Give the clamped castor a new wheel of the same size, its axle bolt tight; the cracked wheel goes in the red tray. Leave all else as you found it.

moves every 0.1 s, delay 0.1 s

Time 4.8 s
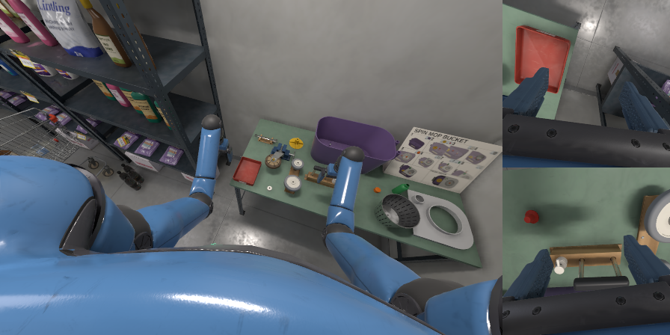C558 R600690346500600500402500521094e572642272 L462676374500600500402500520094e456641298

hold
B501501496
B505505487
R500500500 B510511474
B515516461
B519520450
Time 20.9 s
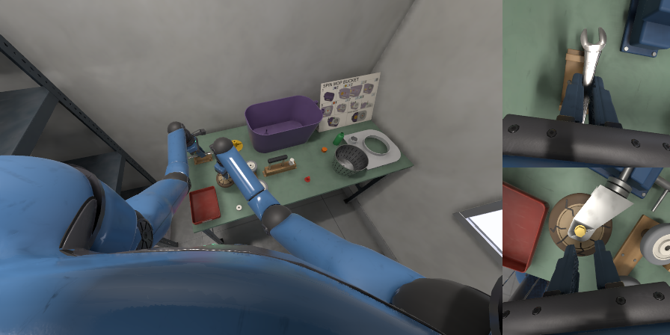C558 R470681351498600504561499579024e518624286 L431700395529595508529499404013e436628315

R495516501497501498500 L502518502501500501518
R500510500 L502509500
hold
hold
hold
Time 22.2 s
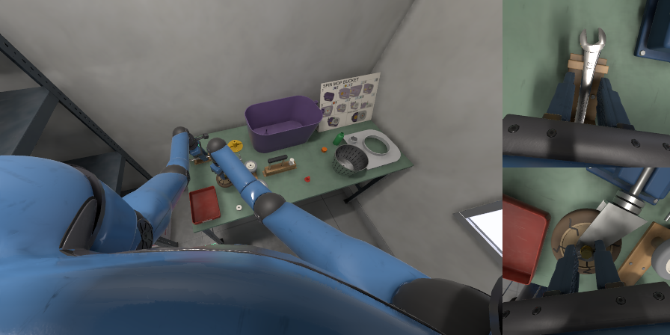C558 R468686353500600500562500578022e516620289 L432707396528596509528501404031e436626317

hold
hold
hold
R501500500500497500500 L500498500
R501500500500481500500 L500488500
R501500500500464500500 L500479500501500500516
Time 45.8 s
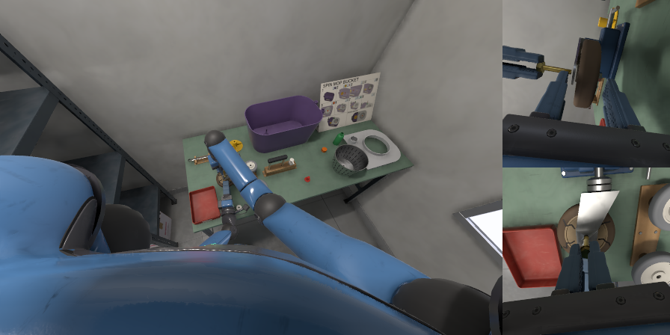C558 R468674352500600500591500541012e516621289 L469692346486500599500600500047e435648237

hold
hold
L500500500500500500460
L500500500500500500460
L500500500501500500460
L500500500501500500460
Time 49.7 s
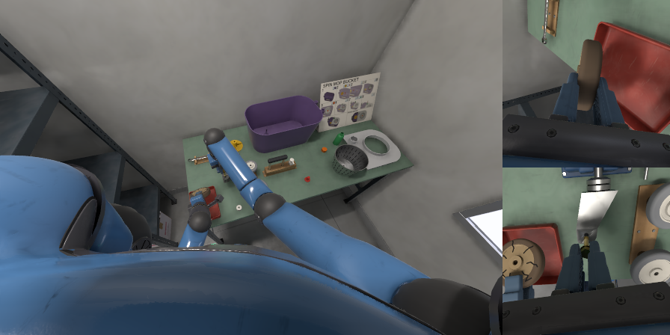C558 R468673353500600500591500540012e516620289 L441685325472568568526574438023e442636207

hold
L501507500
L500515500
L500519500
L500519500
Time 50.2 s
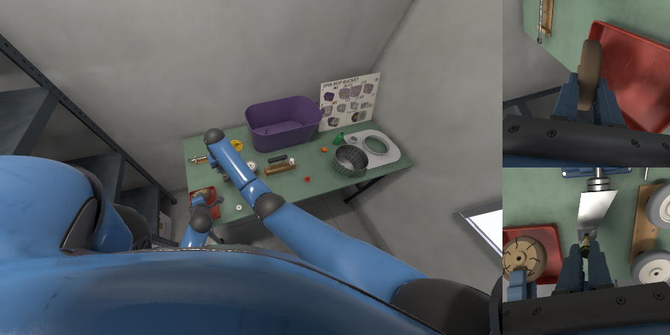C558 R468673352500600500591500540012e516620289 L441691325472568568526574438023e442637208

L500516500
L500512500499500500540
L500506500500500500540
L500501500500500500540
L500500500500500500540
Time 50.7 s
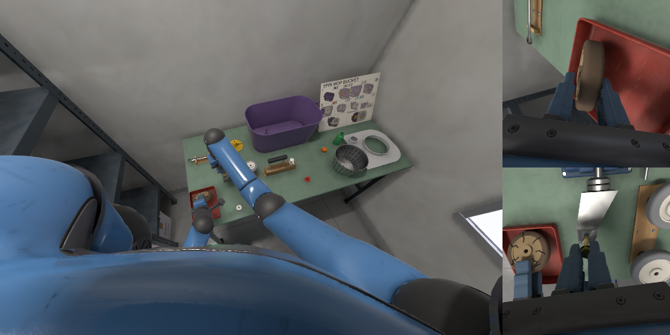C558 R468673353500600500591500540012e516620289 L441696325472568568526573437046e442638210

L500499500500500500534
hold
hold
hold
hold
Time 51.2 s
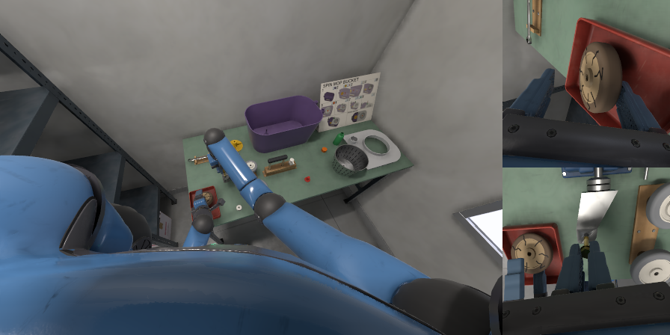C558 R468673353500600500591500540012e516620289 L441696325472568568526573437080e442638210

hold
L502501496
L503501492
L504501490
L504501490
L504502490
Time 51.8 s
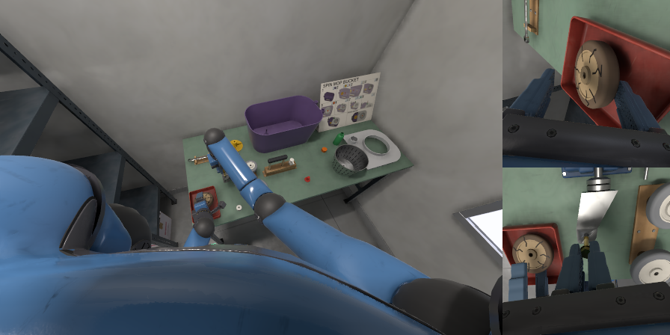C558 R468673353500600500591500540012e516620289 L443697322472568568526573437080e437636208

L504500491
L502491495
L501482498500501500467
L504479500502502500500
L509481502504503500500
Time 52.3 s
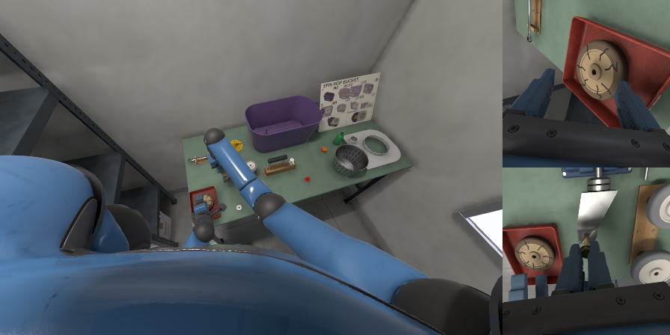C558 R468673352500600500591500540012e516620289 L444691319473567569525574438079e432633206

L515490503506506500500
L519498504508509500500
L523502505510511499500
L527503506511512499500
L529503505511513499500
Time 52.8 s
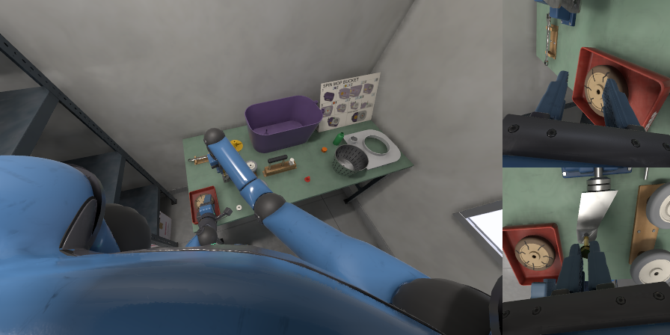C558 R468673353500600500591500540012e516620289 L456689322486555582516583447047e419632212

L529502505512513499500
L530502504512513499500
L530503503512514499500
L530503502512514499500
L531502502511513499500
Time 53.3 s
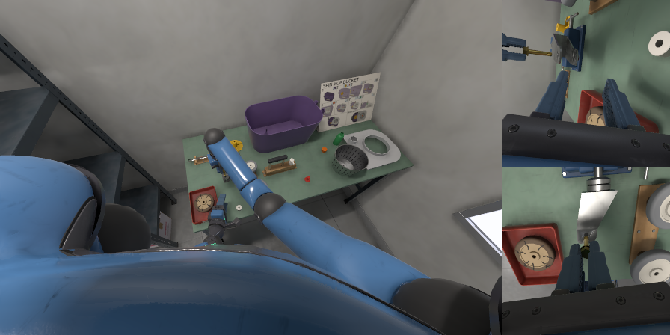C558 R468673352500600500591500540012e516620289 L472691324510535593506593465047e412635223

L532502501511513499500
L532502501512513499500
L533502500512513499500
L533501500512513499500
L531501499511513500500
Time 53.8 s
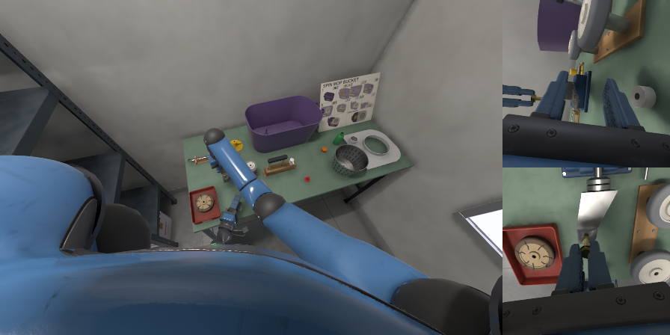C558 R468673352500600500591500540012e516620289 L490692324533513593501599486047e416640232

L529502498510512500500
L526501498509510499500
L520500498507508499500
L511500499504505500500
hold
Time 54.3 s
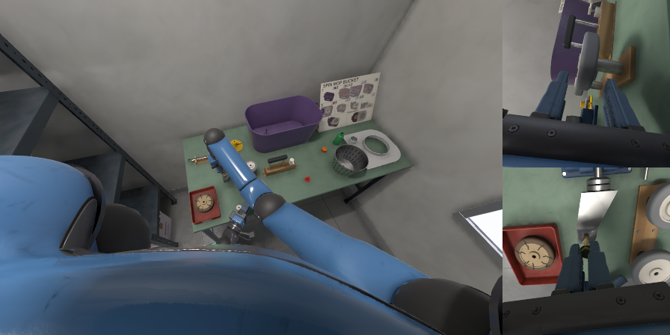C558 R468673352500600500591500540012e516620289 L502693324549500587500600500047e422644235

hold
hold
hold
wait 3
L503499507
L507499514
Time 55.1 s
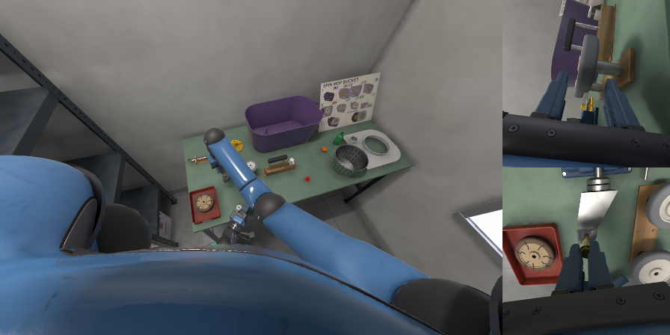C558 R468673353500600500591500540012e516620289 L503693325549500587500600500047e424644235

L510500516
L510500516
L508500514
L506500511
L503500505
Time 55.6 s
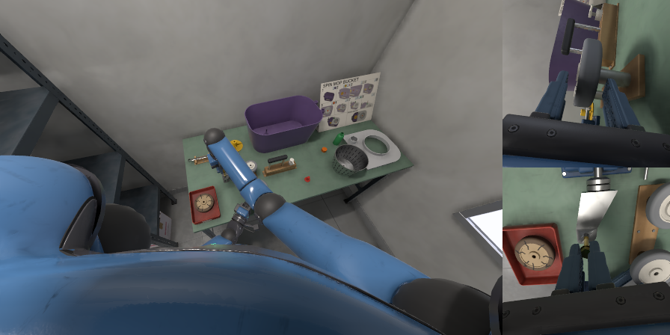C558 R468673352500600500591500540012e516620289 L507693333549500587500600500047e431647237

hold
L500499500
L500499500500500500460
L500500500500500500460
L500500500500500500460
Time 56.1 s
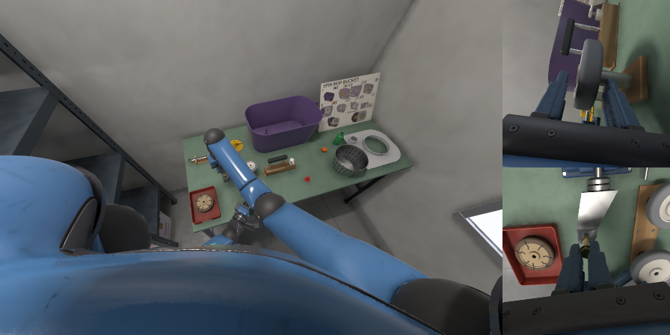C558 R468673353500600500591500540012e516620289 L507693333549500587500600500047e431647237

hold
L500499500500500500466
hold
hold
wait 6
L501500499
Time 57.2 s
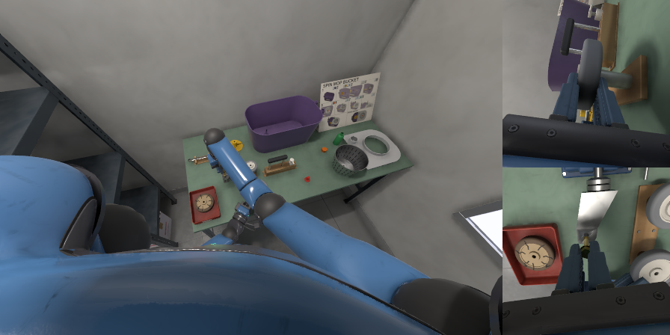C558 R468673352500600500591500540012e516620289 L507693333549500587500600500023e431647237

hold
hold
L501495499
L500491499
L496488499500498500500
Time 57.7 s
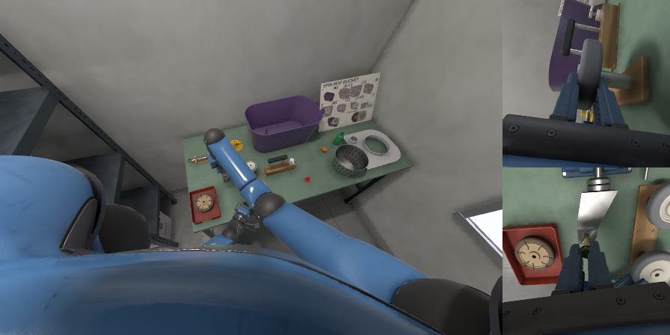C558 R468673352500600500591500540012e516620289 L507691333549500587500600500023e430646236

L491488499501495499500
L485493499501492499500
L478499499501489499500
L473502498501486499500
L469504497501483500500
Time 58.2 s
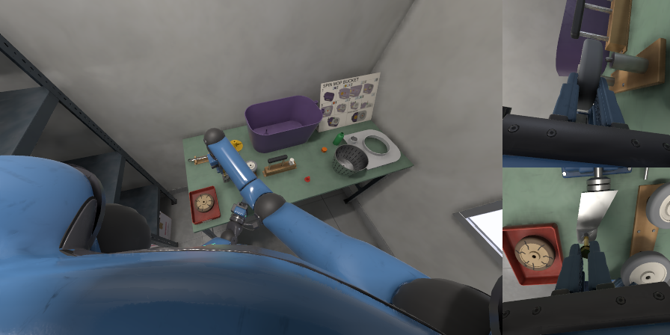C558 R468673352500600500591500540012e516620289 L498689332533499594501600501023e425645237

L468504496501482500500
L469504495500482500500
L471503495500482500500
L473503495500483500500
L476502496500485501500
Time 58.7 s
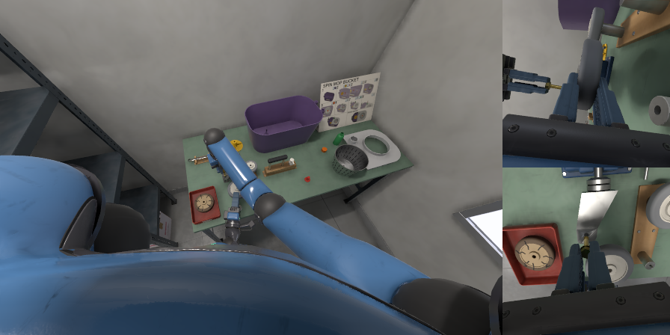C558 R468673352500600500591500540012e516620289 L481691330500499600501600501023e423645242

L480501499500488501500
L484501509500492500500
L487500518500495500500
L491499519
L495499515
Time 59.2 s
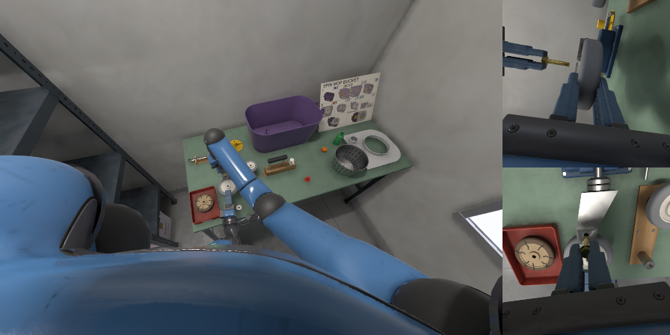C558 R468673352500600500591500540012e516620289 L472692336486500599500600500023e427646239

L498499508
hold
hold
L500499500
L500499502
L499499504
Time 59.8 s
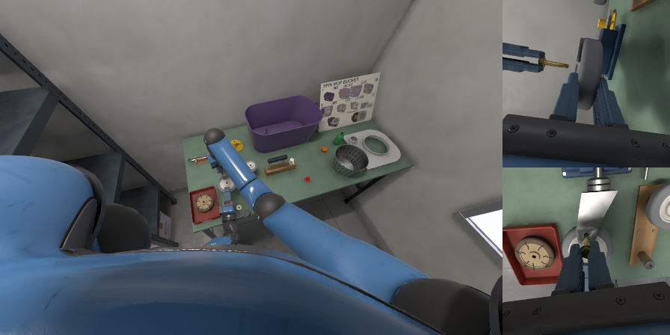C558 R468673352500600500591500540012e516620289 L472692338486500599500600500023e429646238

L499500505
L499500505
L498499504
L498499504
L499499505
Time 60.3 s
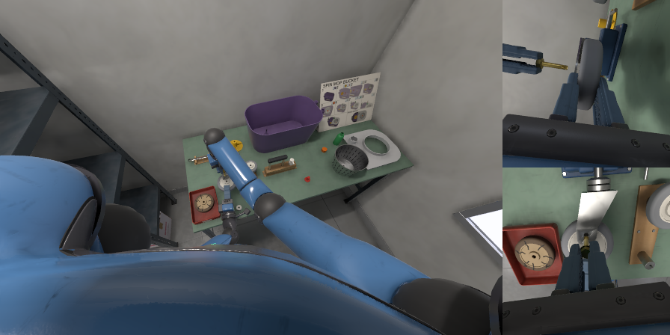C558 R468673352500600500591500540012e516620289 L471692340486500599500600500023e431647237

L499499505
L499499504
L498499504
L499500505
L499500505
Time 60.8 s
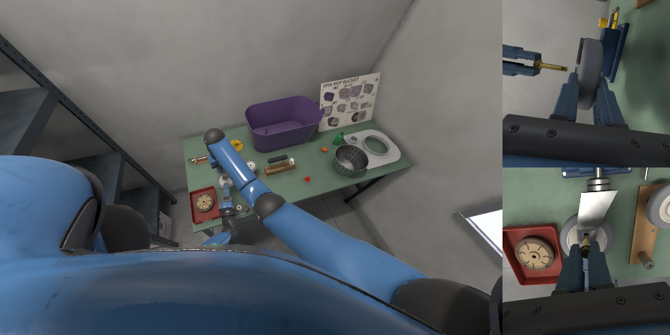C558 R468673352500600500591500540012e516620289 L470692343486500599500600500023e433647237

L498499504
L498499504
L499499504
L499499504
hold
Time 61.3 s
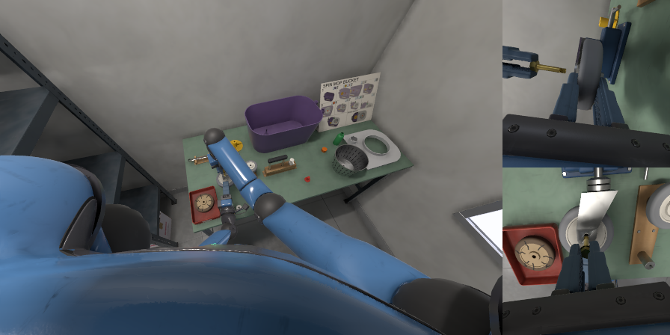C558 R468673352500600500591500540012e516620289 L469692346486500599500600500023e435647236

hold
L500499500
hold
L500500500500500500524
hold
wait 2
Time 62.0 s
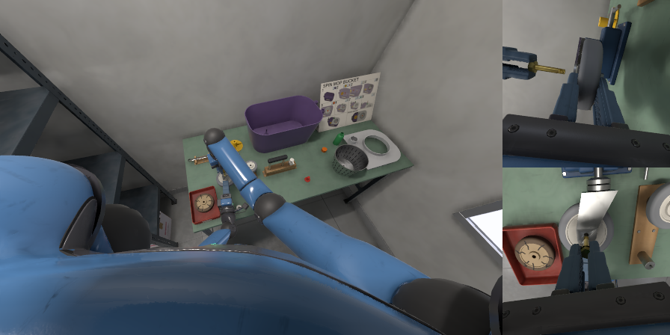C558 R468673352500600500591500540012e516620289 L469692346486500599500600500033e435647236

hold
hold
hold
R500502500
R500504500
R500505500
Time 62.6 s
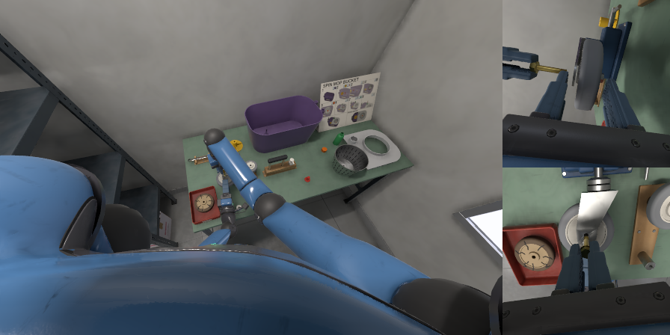C558 R468674353500600500591500540012e516620289 L469692346486500599500600500047e435647236

R500505500
R500505499
R500505500
R500505500
R500504500
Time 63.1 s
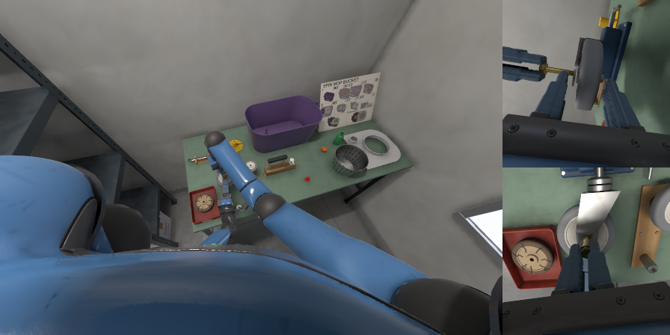C558 R468677353500600500591500541012e516621289 L469692346486500599500600500047e435647236

R500504500
R500505500
R500505500
R500504500
R500504499
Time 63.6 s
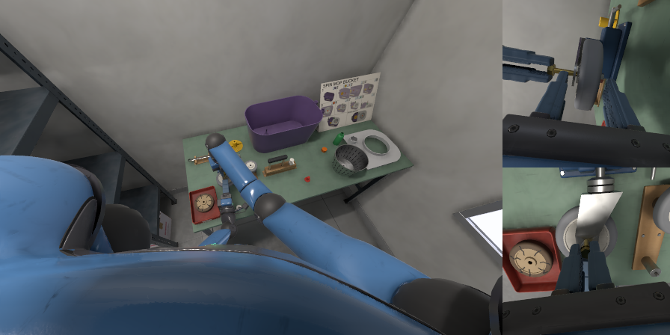C558 R468680353500600500591500540012e516621289 L469692346486500599500600500047e435647236

R500505499
R500505500
R500504500
R500504500
R500505500
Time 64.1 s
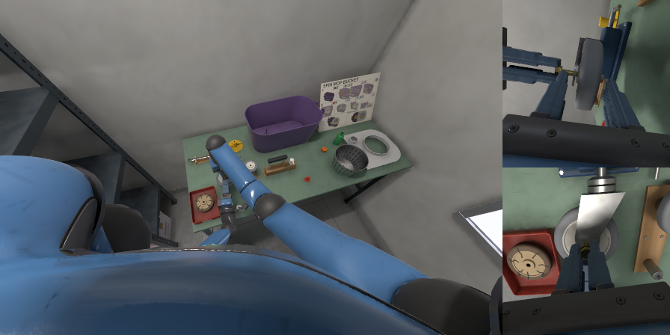C558 R468683352500600500591500540012e516621289 L469692346486500599500600500047e436647236

R500505500
R500505500
R500505500
R500504500
R500502500
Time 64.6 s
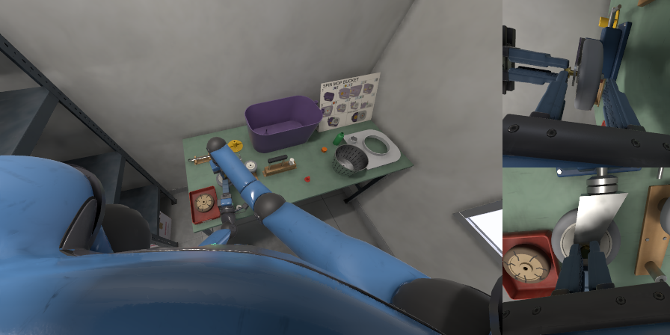C558 R468686353501600500591499540012e516620289 L469692346486500599500600500047e435647236

hold
hold
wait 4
R500501500500519501500 L504500489
R500501500500538501500 L506499478500500499485
R500501500500545500500 L502497477498500498500
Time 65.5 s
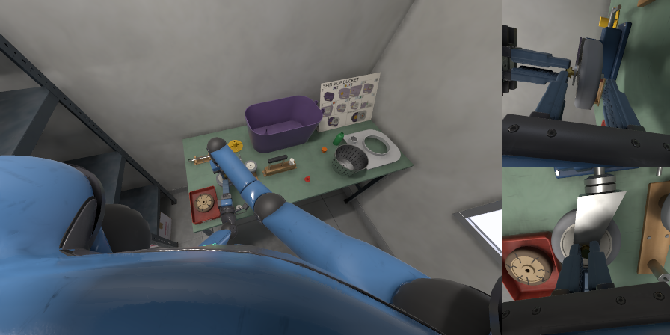C558 R468686353500600500598500522012e516621289 L470692343486500599500600500047e432647237

R500501500500546500500 L496493482497499496500
R500501500500545500500 L484488490497500494500
R500501500500544500500 L473485498498501494500
R500501500500542500500 L467488505501500494500
R499501500500540500500 L465492510503498494500
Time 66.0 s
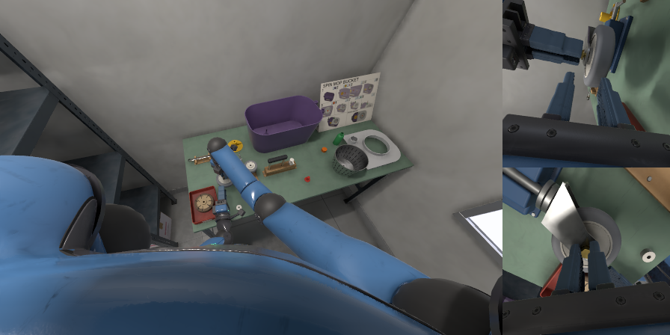C558 R468686353500600500581500441012e516621289 L462686337487505599509599496032e428642224

R499501500500540500500 L465498519502496494500
R499501500500541500500 L466503531500495493500
R499501500500543500500 L467506539497495491500
R499501500500545500500 L468508542494496490500
R499501500500545500500 L470510542491499490500
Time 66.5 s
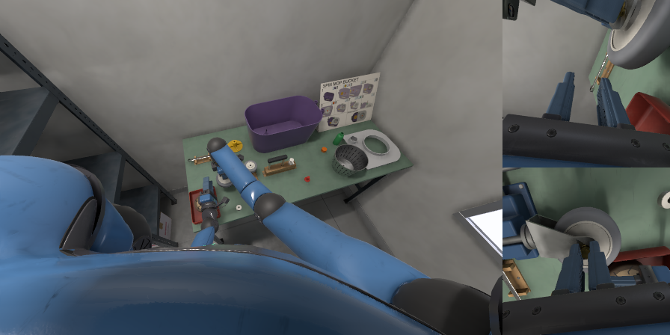C558 R468686353500600500515500401012e516620289 L443687352480508598524597496032e450646226

R499501500500545500500 L473511542489502489500
R499501500500545500500 L477512537487505489500
R499501500500546500500 L483511531487508490500
R499501501500546500500 L489510525487510491500
R499501501500545500500 L493509520487511491500
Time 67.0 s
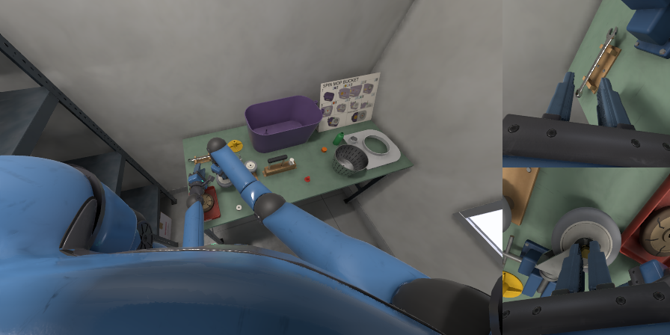C558 R468686352501600500434500425012e516620289 L431692373492532594540588473032e455650245

R499501501500545501500 L496508517487511492500
R499501501501545501500 L498508515486511493500
R499501501501545500500 L499507514485511494500
R499501501500545500500 L500505513484510495500
R499501501500545500500 L500505513483508496500
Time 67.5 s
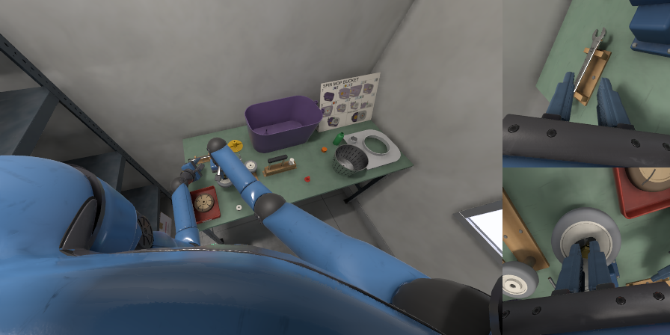C558 R468686352500600500400500501012e516620289 L429697382517555582543571444032e449651263

R500501501500545500500 L500504514483507497500
R500501501500546501500 L501502514482506499500
R500501501501546500500 L502501513482505500500
R500501501501545500500 L502500512482504501500
R500501501500545500500 L502498511481503501500
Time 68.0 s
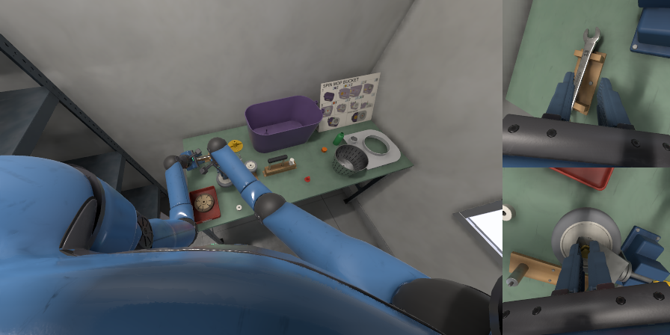C558 R468686352500600500436500577012e516620289 L430698389527578557537546419032e442647283

R500501501500545500500 L503497511481503501500
R500501501500545500500 L503498510482503502500
R500501501500545500500 L503498508482503502500
R500501500501546500500 L503497507483503501500
R500501500501546500500 L503496506485503500500
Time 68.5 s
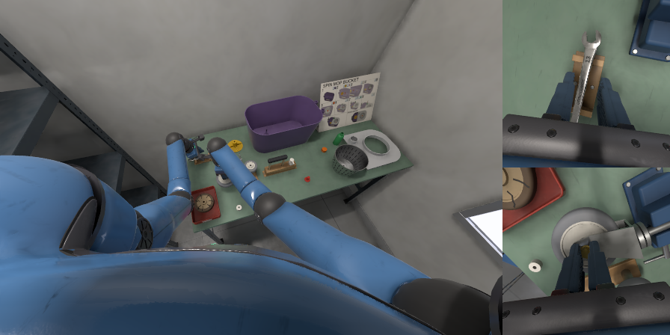C558 R468686353500600500517500599012e516620289 L431697394527593525531516406032e438636305

R500501500500545500500 L503496506488502500500
R500501500500534500510 L502497504492501499500
R500501500500517500500 L501499501496501499500
hold
hold
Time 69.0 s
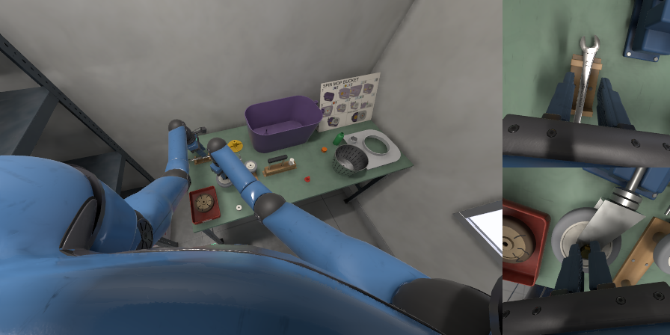C558 R468686352500600500568500573022e516620289 L432696396529595508529500404032e436629315

hold
hold
R500499500500477500500
R500499500500455500500
R500500500500448500500
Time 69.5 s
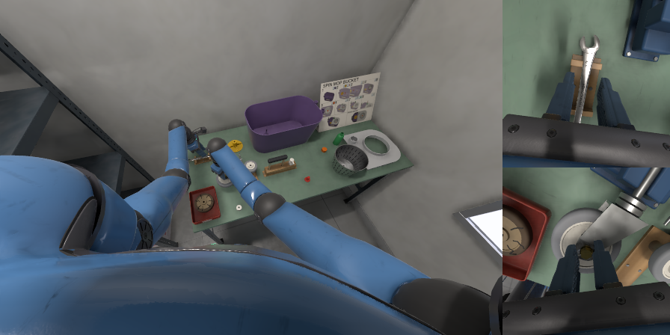C558 R468686353500600500540500592022e516620289 L432696396529595508528500404032e436629315

R500500500500448500500
R500500500500448500500
R500500499500447500500
R500500499500447500500
R500499500500447500500
